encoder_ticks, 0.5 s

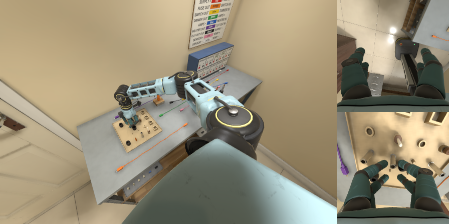R joints 72 44 -89 80 -96 72 38, 530 -231 45, 0 10 -100, -100 4 0, 19, tips 18 -18 131, 19 18 131, -19 18 131, -19 -18 131. L joints 136 67 -115 118 -67 98 -41, 391 270 327, 0 0 -100, 0 -100 0, 112, tips 19 66 131, 19 -66 131, -19 -66 131, -19 66 131. Torso joints 723. Base. Head -52 50. Camera 102 -60 619, 40 -51 -76, -78 -62 0
2866,2552,1033,2957,952,2872,2482,19,18,-18,131,19,18,131,-19,18,131,-19,-18,131,3592,2808,740,3389,1288,3159,1579,112,19,66,131,19,-66,131,-19,-66,131,-19,66,131,723,0,0,2048,1461,2611

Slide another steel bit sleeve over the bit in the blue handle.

2864,2551,1032,2957,951,2871,2482,0,18,-10,131,19,11,131,-19,10,131,-19,-10,131,3592,2808,740,3389,1288,3159,1579,112,19,66,131,19,-66,131,-19,-66,131,-19,66,131,723,0,0,2048,1462,2612
